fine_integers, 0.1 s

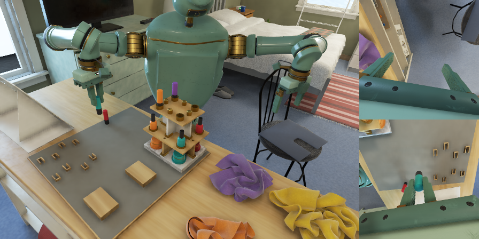R 478 -350 208, 0 -1 -100, 76 -65 0, 17. L 478 344 174, 0 0 -100, -38 92 0, 110. Camera 1190 -161 634, -81 11 -58, 10 99 5
47830,-34965,20792,28449,13196,-79,1741,47769,34407,17361,6159,-30782,-23,11000

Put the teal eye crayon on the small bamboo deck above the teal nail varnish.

49434,-30521,22975,28480,13220,-25,47,47716,34422,17394,6182,-30792,13,11000
